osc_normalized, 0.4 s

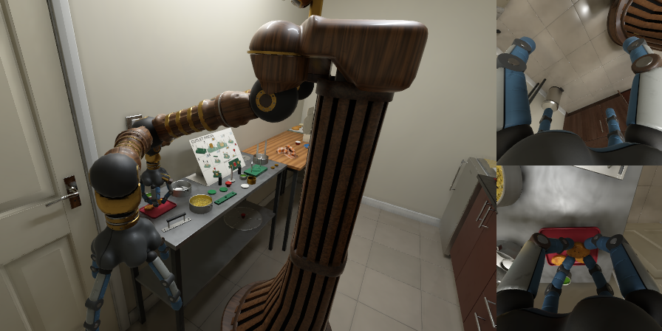R 658 51 68, 0 0 -100, 86 51 0, 34, tips 0 -28 178, 27 0 178, 0 26 178, -26 0 178. L 289 589 239, 0 0 -100, 0 -100 0, 195, tips 0 110 179, 110 0 179, 0 -110 179, -110 0 179. Base. Camera -58 900 731, 27 -88 -40, -94 -32 6

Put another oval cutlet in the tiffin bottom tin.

[-0.242, -0.465, 0.089, -0.002, 0.002, -0.006, 0.68, 0.000, 0.000, 0.000, 0.000, 0.000, 0.000, 0.000, 0.000, 0.000, 0.000, 0.000, 0.000, 0.000, -0.002, 0.001, 0.000, 0.000, 0.000, -1.00, 0.000, 0.000, 0.000, 0.000, 0.000, 0.000, 0.000, 0.000, 0.000, 0.000, 0.000, 0.000, 0.000, 0.000, 0.000]
